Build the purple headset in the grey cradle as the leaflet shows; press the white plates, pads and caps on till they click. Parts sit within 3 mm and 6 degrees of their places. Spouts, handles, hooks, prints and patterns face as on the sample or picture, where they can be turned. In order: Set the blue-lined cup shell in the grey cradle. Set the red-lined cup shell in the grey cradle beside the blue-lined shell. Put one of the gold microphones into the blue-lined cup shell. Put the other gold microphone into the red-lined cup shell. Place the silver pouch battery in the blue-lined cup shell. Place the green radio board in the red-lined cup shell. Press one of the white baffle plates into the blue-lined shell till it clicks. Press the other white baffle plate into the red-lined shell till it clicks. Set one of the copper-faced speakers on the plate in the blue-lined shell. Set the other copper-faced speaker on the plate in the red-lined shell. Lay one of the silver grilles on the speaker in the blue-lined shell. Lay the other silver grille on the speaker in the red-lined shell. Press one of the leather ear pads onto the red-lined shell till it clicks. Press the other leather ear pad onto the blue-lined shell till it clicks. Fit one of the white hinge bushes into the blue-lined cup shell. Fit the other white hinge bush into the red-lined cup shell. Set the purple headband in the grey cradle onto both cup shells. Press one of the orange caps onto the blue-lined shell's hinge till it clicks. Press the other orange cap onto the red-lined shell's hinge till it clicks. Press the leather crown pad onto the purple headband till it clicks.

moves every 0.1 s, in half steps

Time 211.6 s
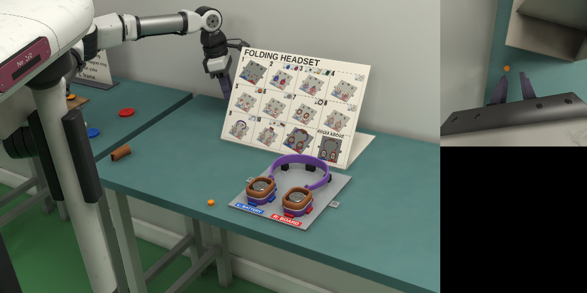C530 R487694653517599497484499401026e400626610

R529540525500462496500
R515536516501480497500
R505526507502492499500
R503514501
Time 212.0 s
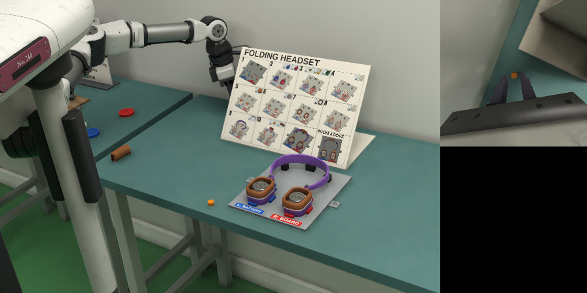C530 R492701657519598501503500400026e404630610

hold
hold
hold
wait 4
R497510499
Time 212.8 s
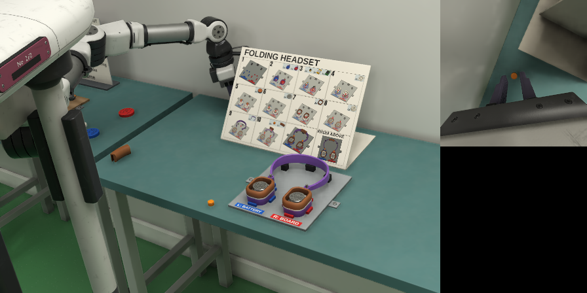C530 R492702657519598501503500400026e404630610

R497518499
R498522501
R500518500
R500512500
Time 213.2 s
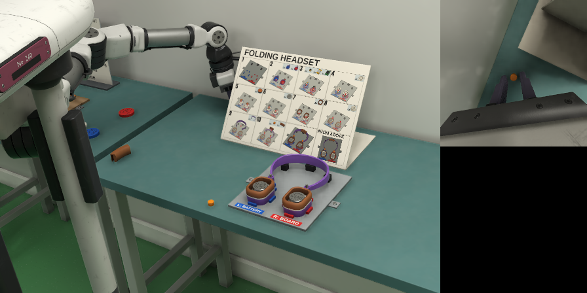C530 R491706657519598501503500400026e404632610

hold
hold
R500500500498500501474
hold
